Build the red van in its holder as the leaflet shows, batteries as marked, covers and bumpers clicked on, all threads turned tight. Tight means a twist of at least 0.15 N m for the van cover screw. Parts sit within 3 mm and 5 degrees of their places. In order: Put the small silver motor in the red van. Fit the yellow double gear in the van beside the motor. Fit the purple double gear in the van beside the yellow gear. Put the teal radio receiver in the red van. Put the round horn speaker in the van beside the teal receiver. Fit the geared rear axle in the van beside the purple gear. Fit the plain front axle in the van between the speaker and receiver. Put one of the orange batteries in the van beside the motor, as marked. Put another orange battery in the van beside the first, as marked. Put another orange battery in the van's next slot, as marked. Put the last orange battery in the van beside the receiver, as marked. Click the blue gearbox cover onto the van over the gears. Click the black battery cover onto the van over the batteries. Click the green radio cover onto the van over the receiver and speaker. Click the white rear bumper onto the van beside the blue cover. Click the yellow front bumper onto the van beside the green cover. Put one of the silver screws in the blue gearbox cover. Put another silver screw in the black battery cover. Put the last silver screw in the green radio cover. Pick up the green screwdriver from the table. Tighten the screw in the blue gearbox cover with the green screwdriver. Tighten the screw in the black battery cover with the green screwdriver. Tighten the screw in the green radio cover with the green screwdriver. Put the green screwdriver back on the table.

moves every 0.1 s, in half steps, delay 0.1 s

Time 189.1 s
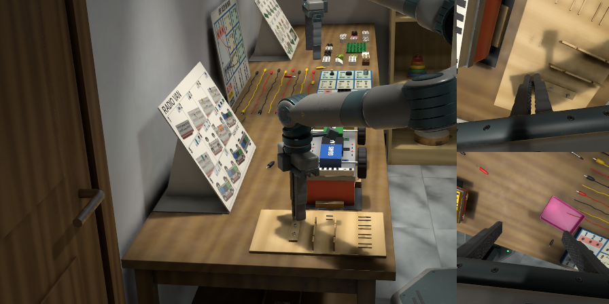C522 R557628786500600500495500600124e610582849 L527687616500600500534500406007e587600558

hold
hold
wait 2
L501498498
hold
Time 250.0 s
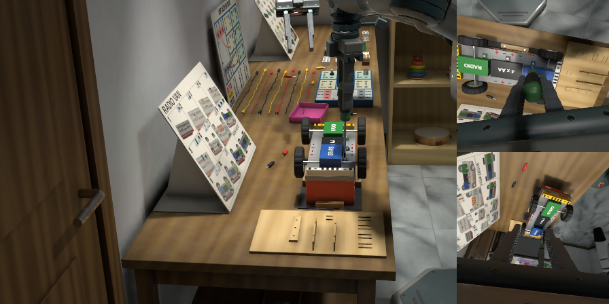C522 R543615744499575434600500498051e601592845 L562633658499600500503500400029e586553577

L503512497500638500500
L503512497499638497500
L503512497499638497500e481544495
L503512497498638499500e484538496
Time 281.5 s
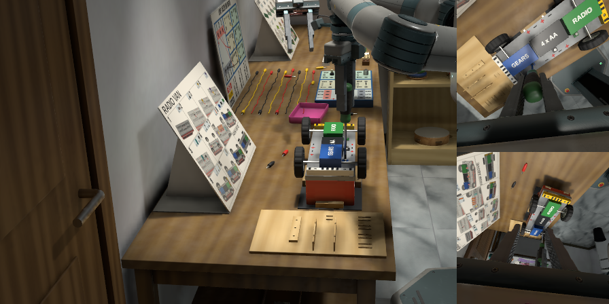C522 R543615744499575434600500498051e601592845 L562634658501600500562499578029e577575575

L501506498
hold
hold
hold
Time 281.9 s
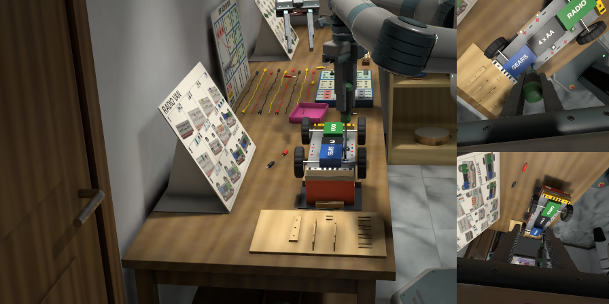C522 R543615744499575434600500498051e601592845 L562634658500600500569500572029e577576575

L501496498499496502500
L501486498499484502500
L501484498499446502500e506478502
L501486498499408502500e508470501
L503492499500380500500e511468500
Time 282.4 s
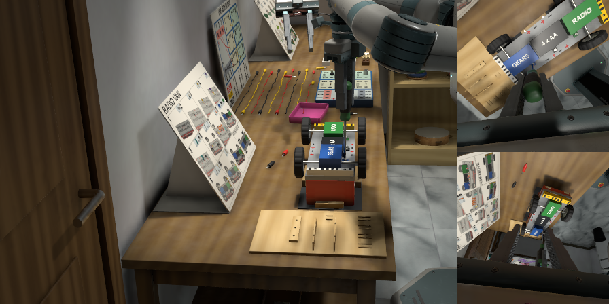C522 R543615744499575434600500498051e601592845 L562632658500600500555500584029e577575575

L503496499500370500500e511470500
L503498499500368500500
L503498499500368500500
L503498499500368500500e510470502
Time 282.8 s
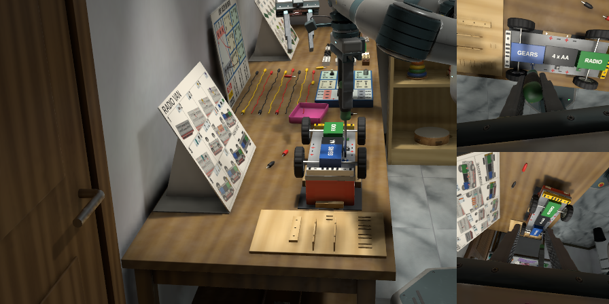C522 R543615744499575434600500498051e601592845 L562632658500600500482500598029e579569575

L503498499500366500500
L503498499500366500500
L503498499500366500500e511468504
L503498499500368500500
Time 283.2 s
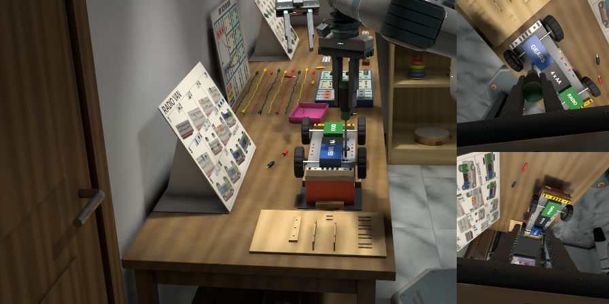C522 R543615744499575434600500498051e601592845 L562632658500600500417500556029e581564575

L503498499500368500500
L503498499500368500500e512468507
L503498499500366500500
L503498499500366500500
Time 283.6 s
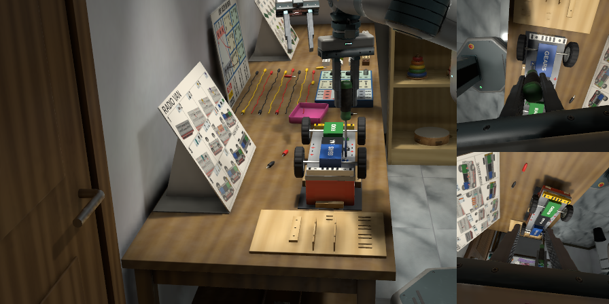C522 R543615744499575434600500498051e601592845 L562632658500600500402500480029e583559575

L502498501500366500500e513464511
L503498499500368500500
L500498500500366500500e516460514
L503498499500366500500
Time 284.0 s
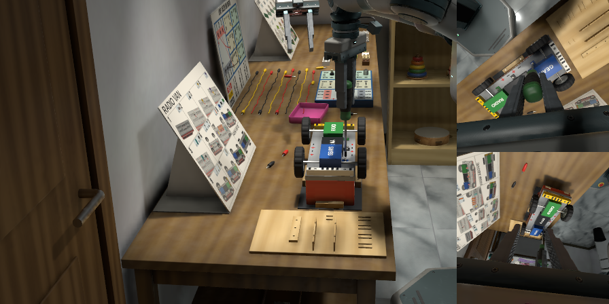C522 R543615744499575434600500498051e601592845 L562632658500600500446500416029e586552577

L503496499500366500500
L503496499500368500500e517460517
L503498499500368500500
L501498498500368500500
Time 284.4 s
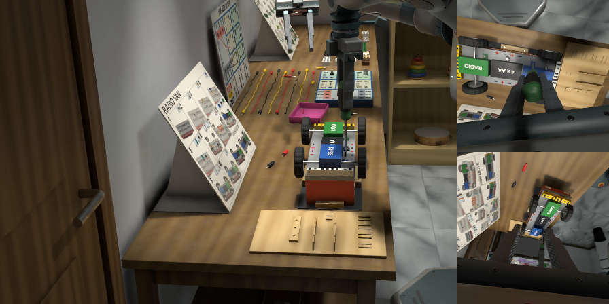C522 R543615744499575434600500498051e601592845 L562632658500600500523500403029e589545579

L500498500501374503500e518458521
L500504500501410503500
L503510499
L503512499
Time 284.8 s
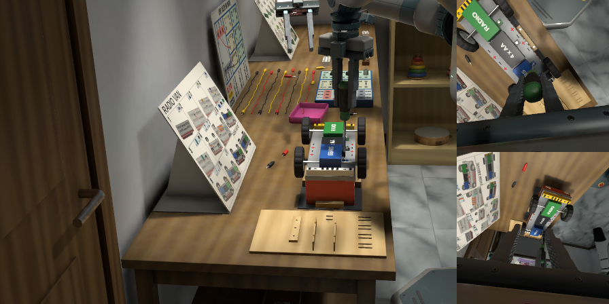C522 R543615744499575434600500498051e601592845 L562632658500600500578500437029e592538583

L503510499
hold
L503508499501500498500
hold
hold
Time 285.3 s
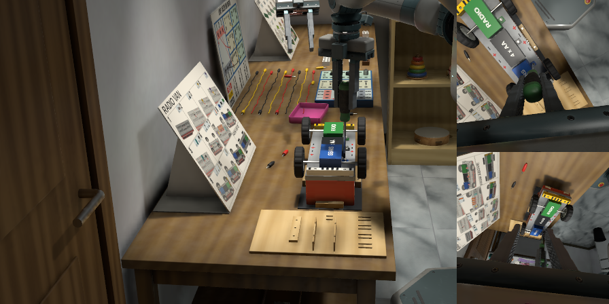C522 R543615744499575434600500498051e601592845 L562633658499600500580500440029e592538583

hold
L503510497500516500500
L503512497500530500500
L503512497500542500500
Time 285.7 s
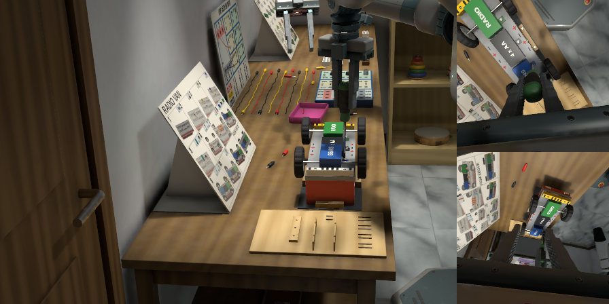C522 R543615744499575434600500498051e601592845 L562633658500600500580500440029e592538583

L503512497501544498500
L503512497501546498500
L503512497501546498500e487520495
L503512497501546498500
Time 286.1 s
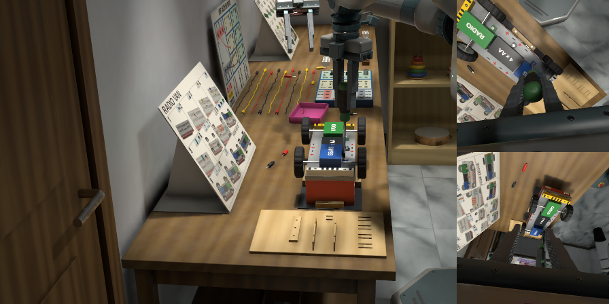C522 R543615744499575434600500498051e601592845 L562633658499600500562500422029e591541582

L503512497501546498500
L503512497501546498500
L503512497501546498500
L503512497500546500500
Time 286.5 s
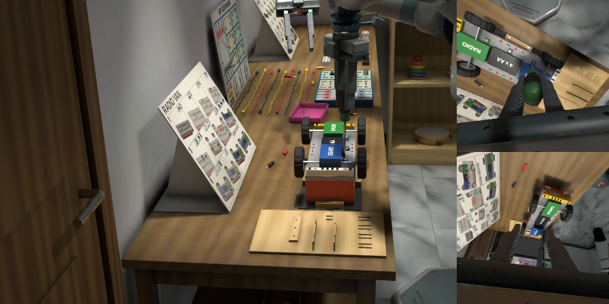C522 R543615744499575434600500498051e601592845 L562633658499600500539500408029e590543581

L503512497500544500500
L503512497500544500500
L503512497501546498500e490518498
L503512497501546498500
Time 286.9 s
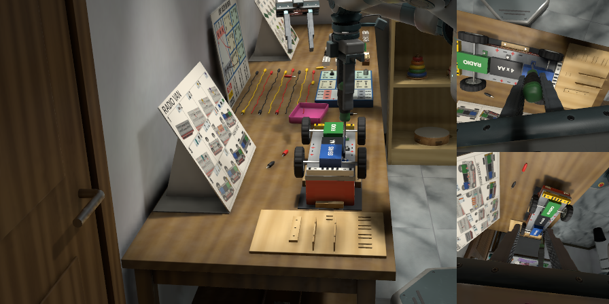C522 R543615744499575434600500498051e601592845 L562633658499600500515500401029e589546579

L503512497501546498500
L505512498501546498500
L503512497499546497500
L503512497499546497500
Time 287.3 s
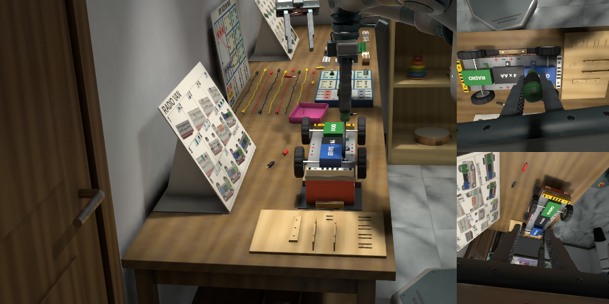C522 R543615744499575434600500498051e601592845 L562633658499600500489500401029e588548579

L503512497501546498500
L505512498500546500500
L505512498500546500500
L505512498500546500500e489516500
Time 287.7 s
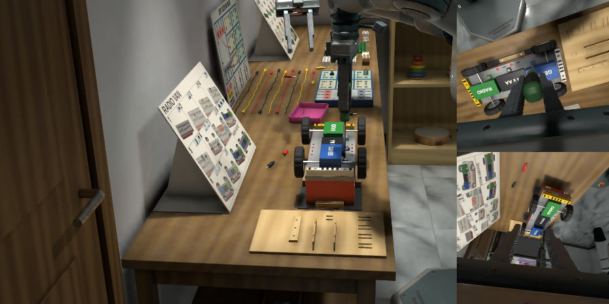C522 R543615744499575434600500498051e601592845 L562633658499600500463500407029e587550578

L503512497499546497500e490516498
L503512497499546497500e490518498
L503512497499546497500e490518498
L504512495501546498500
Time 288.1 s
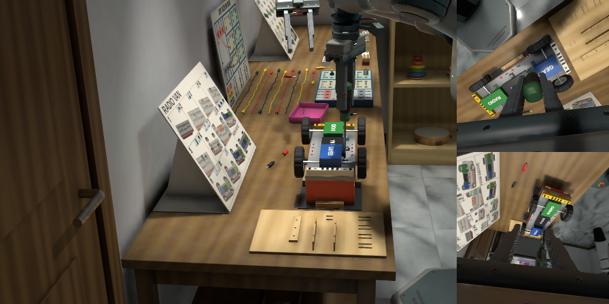C522 R543615744499575434600500498051e601592845 L562633658499600500440500420029e586552577

L504512495501546498500
L504512495501546498500
L503512497498546499500
L503512497498546499500
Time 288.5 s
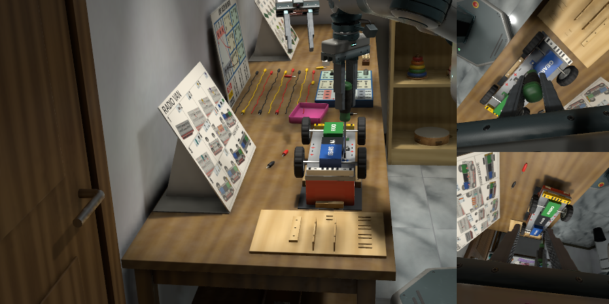C522 R543615744499575434600500498051e601592845 L562633658499600501422500438029e585554576

L503512497498544499500
L504512495499544497500
L504512495499546497500
L504512495499546497500e492516499
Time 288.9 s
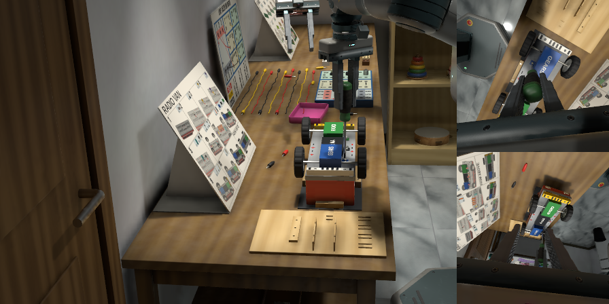C522 R543615744499575434600500498051e601592845 L562633658499600500408499460029e584556576

L504512495498546499500e491514501
L503512497498546499500e491514501
L503512497498546499500e489518500
L503512497499546497500e489518500
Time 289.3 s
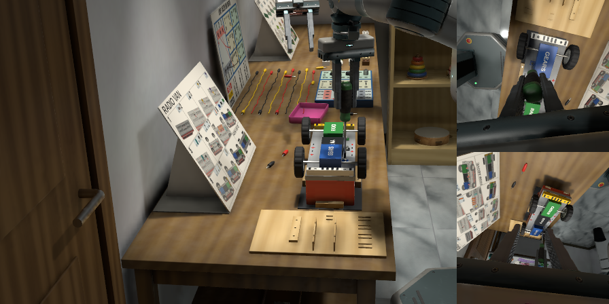C522 R543615744499575434600500498051e601592845 L562633658499600500401499485029e584558576

L503512497499546497500
L504512495501546498500
L503512497500546500500
L503508497500546500500
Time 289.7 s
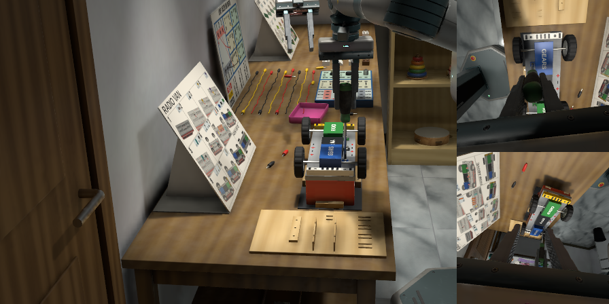C522 R543615744499575434600500498051e601592845 L562633658500600500401500512029e583560576

L503508499500546500500
L503508497500544500500
L503508497501544498500
L503508497500544500500e494514498
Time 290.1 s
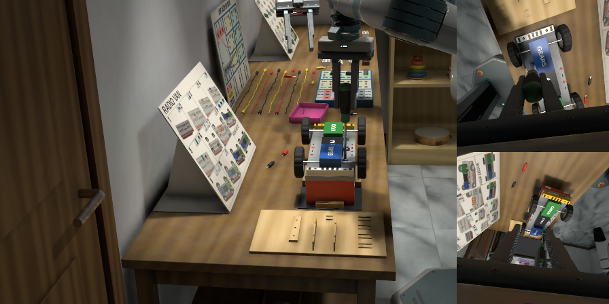C522 R543615744499575434600500498051e601592845 L562633658499600500407500537029e582562575

L503508497500546500500e496510500
L503508497500546500500
L503508497500546500500
L503506499500546500500
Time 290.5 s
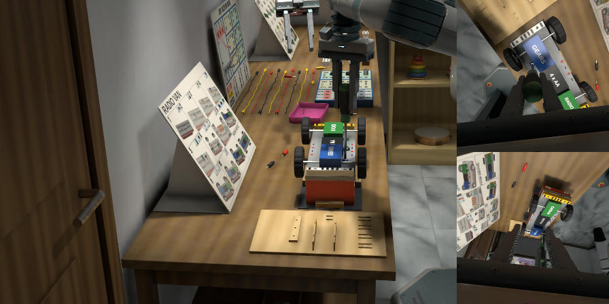C522 R543615744499575434600500498051e601592845 L562634658499600500420499560029e581563575

L501506498500546500500
L501506498500546500500
L501506496500544500500
L501506496500536500500
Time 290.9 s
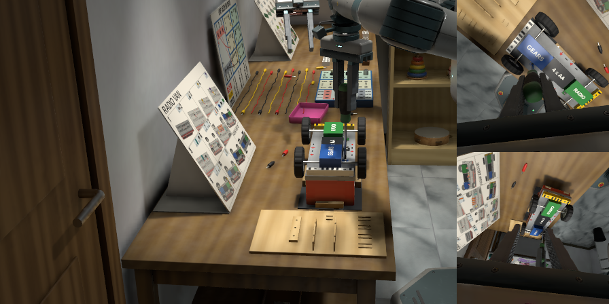C522 R543615744499575434600500498051e601592845 L562634658500600500435500576029e580566575

L503506497500526500500
L503506499500520500500
L503506499500518500500
L501506498500516500500
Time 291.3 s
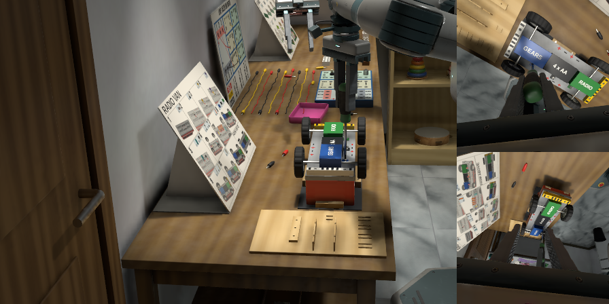C522 R543615744499575434600500498051e601592845 L562634658500600500451500587029e580567575

L501506496500516500500
L501506496500516500500
L503506497500516500500e500500500
L503506497500516500500
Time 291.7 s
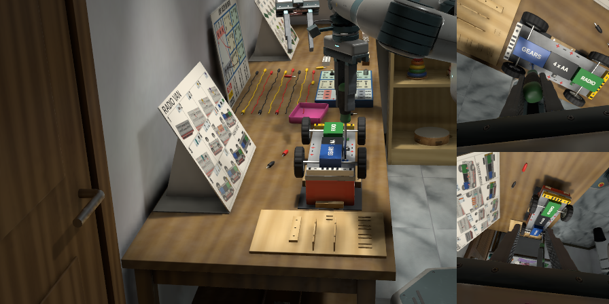C522 R543615744499575434600500498051e601592845 L562634658500600500459500591029e580568575

L503506497500516500500
L501506496500518500500
L501506496500518500500
L501506498500526500500
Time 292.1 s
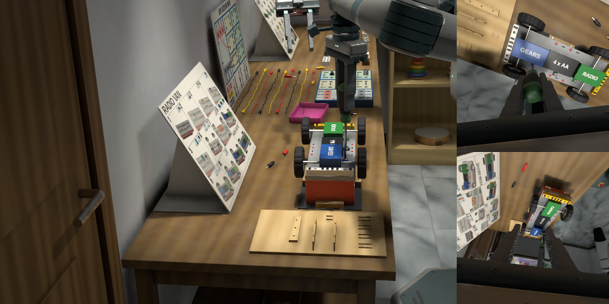C522 R543615744499575434600500498051e601592845 L562634658500600500468500595029e580567575

L503506499500536500500
L503506499499542502500
L503506497499546502500
L501506496500546500500
